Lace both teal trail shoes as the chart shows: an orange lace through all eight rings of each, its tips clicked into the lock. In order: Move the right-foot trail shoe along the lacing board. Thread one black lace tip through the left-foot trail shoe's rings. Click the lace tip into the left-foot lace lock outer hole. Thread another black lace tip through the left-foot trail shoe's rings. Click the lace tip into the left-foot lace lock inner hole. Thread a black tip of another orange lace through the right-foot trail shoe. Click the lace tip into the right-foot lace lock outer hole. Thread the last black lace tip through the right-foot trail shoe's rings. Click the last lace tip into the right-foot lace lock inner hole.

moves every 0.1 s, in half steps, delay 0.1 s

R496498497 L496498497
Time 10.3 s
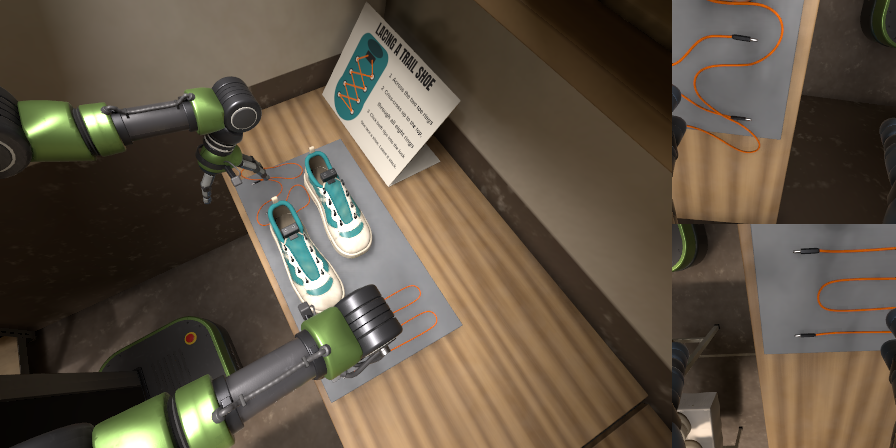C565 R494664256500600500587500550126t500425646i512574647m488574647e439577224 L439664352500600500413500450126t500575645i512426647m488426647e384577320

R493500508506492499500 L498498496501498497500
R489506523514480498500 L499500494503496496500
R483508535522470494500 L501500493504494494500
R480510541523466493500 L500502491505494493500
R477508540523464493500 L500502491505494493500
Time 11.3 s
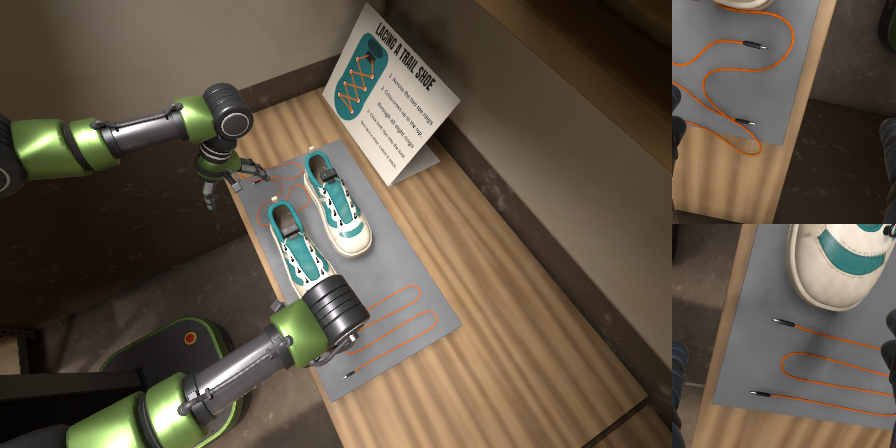C565 R488667269501597525560479577126t500425646i512574647m488574647e429585223 L440665349507600505417509445126t500575645i512426647m488426647e378583316

R468498531520460495500 L497498488504492494500
R467498529519460493500 L498498487505492493500
R464498526519460493500 L498496487505492493500
R463496524518460491500 L498496487503494492500
R461496521516460492500 L497494488503494492500
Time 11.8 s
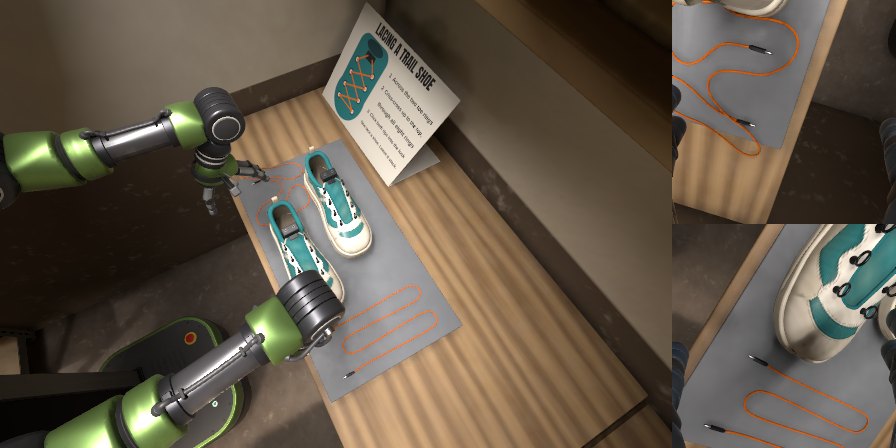C565 R480666277495592540531464588126t500425646i512574647m488574647e420591220 L441664347512599509421516440126t500575645i512426647m488426647e373588312

R462494518514458493500 L497494488503494492500
R461494516514458493500 L496494487503494492500
R460492513514458493500 L496494487503494492500
R459492511514458491500 L496494487503494492500
R458492509514458491500 L493492486503492492500
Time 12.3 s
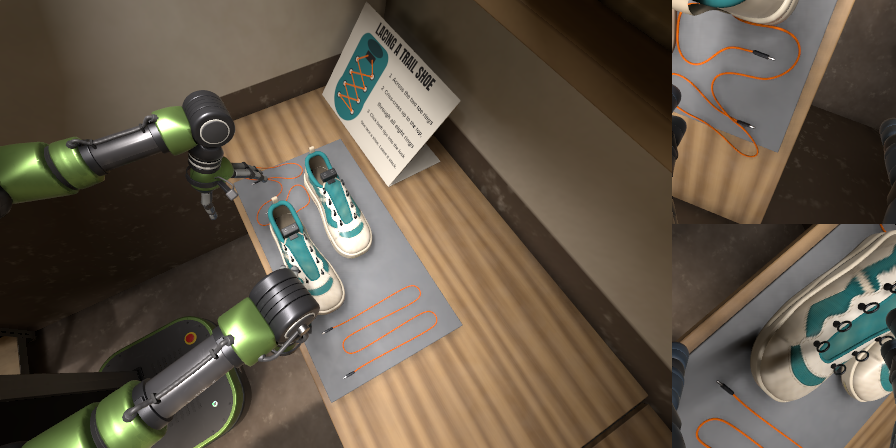C565 R473665280487588546504455589126t500425646i512574647m488574647e414594218 L440663345517598512425521438126t500575645i512426647m488426647e369591310

R457490507511458490500 L493490486503492492500
R458490505511458490500 L493490486503492492500
R459490502509458491500 L493490486503494492500
R458490500509456491500 L492490484503494492500
R459488498508456489500 L492488484503494492500
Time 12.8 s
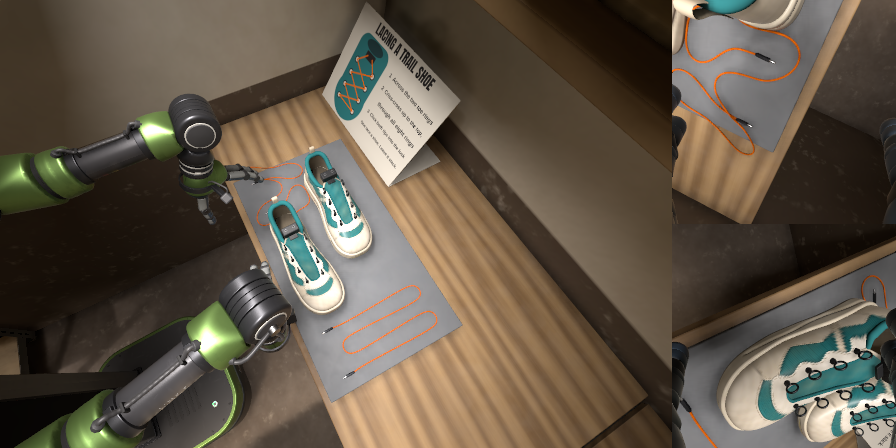C565 R464664282478585547474448582126t500425646i512574647m488574647e407598214 L439662342522596515430526434126t500575645i512426647m488426647e363594306

R460488495508456489500 L492488484503492492500
R459488493507458488500 L490488485503492492500
R460488490506458488500 L490488483501492493500
R462486490506458488500 L490486483501494493500
R463486487506458488500 L490484483501494493500
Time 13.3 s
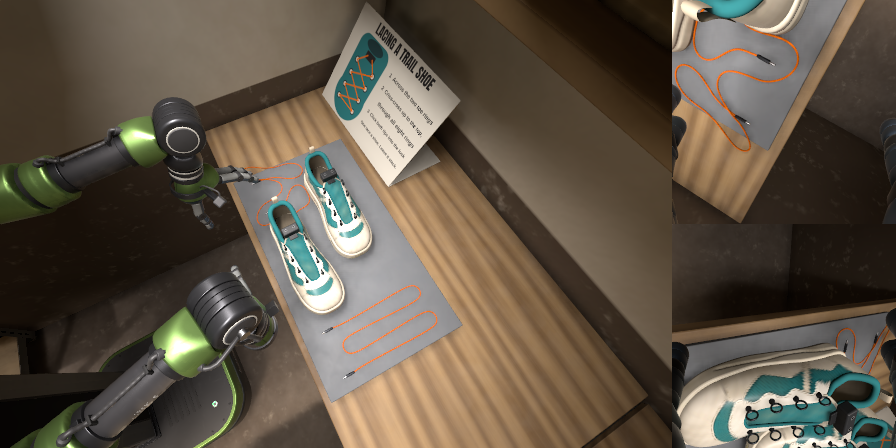C565 R455661281471585543445448566126t500425646i512574647m488574647e400601209 L438659339526595518435531431126t500575645i512426647m488426647e358597303

R463486487505456487500 L488484484503494492500
R464486484504458485500 L487484482502492490500
R464486482502458486500 L487482482500492491500
R466484481502458486500 L486482480500492491500
R468484480500458487500 L485480483501494493500
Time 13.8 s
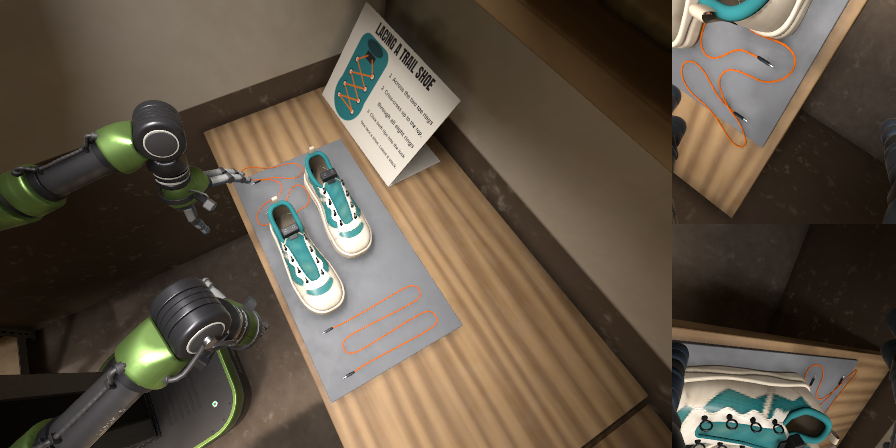C565 R448658278467587535423453543126t500425646i512574647m488574647e393603204 L436656336531593520441536428126t500575645i512426647m488426647e352600300

R470484479501458484500 L484480481501494493500
R473482475498458483500 L485478483501494493500
R473482475498458483500 L484480481500492491500
R476480474498458483500 L484478481500492491500
R476480474498460483500 L482480480498494492500
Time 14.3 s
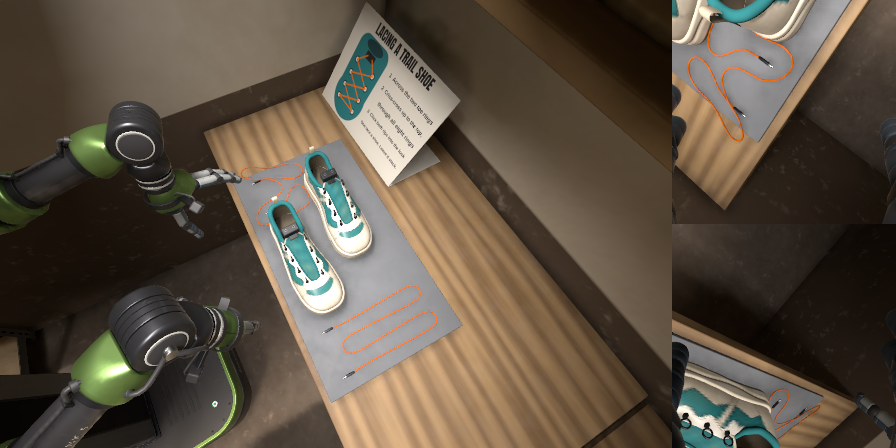C565 R442655273468592524408464517126t500425646i512574647m488574647e387604198 L433652332535591522447539425126t500575645i512426647m488426647e345602296

R478478473498460481500 L482478482499494494500
R480478472497460479500 L482478482499494494500
R483476473495460480500 L484478481501494493500
R484474472495460480500 L482478482501494493500
R486472471495460480500 L482478482499494494500
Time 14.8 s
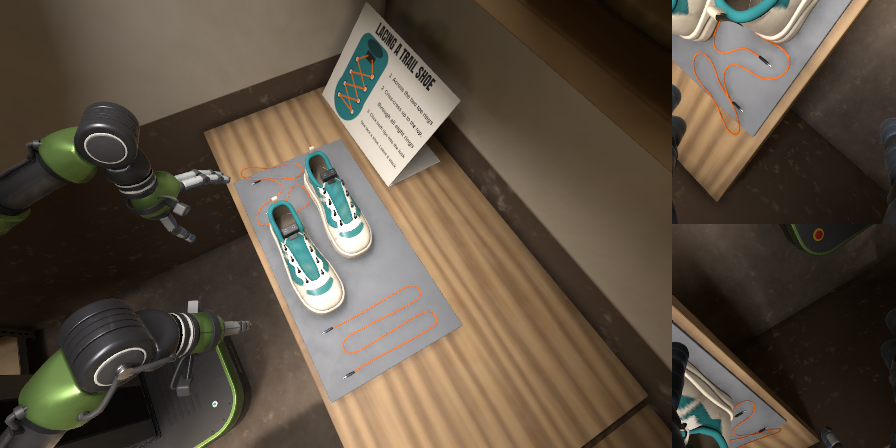C565 R438650266477596512403478486126t500425646i512574647m488574647e380604190 L429647328539589524453542423126t500575645i512426647m488426647e338603293

R489470472494462478500 L483478484499494494500
R491470471493462477500 L482478482499496494500
R491468473493462477500 L482478482499496494500
R491466471493462477500 L482478482499496494500
R493462472493464477500 L483478484498494492500
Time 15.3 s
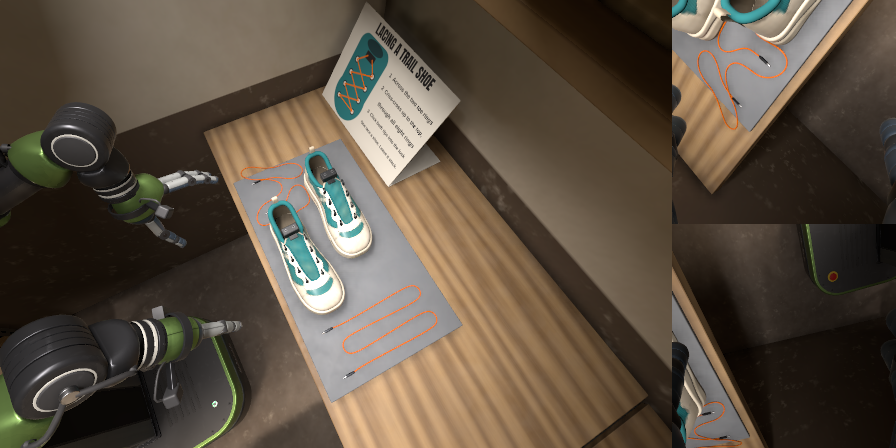C565 R436643260491600503409493459126t500425646i512574647m488574647e375604183 L426642324542587525458544421126t500575645i512426647m488426647e333604290

R494468478495472480500 L485482487
hold
hold
R499500498499498498500
hold
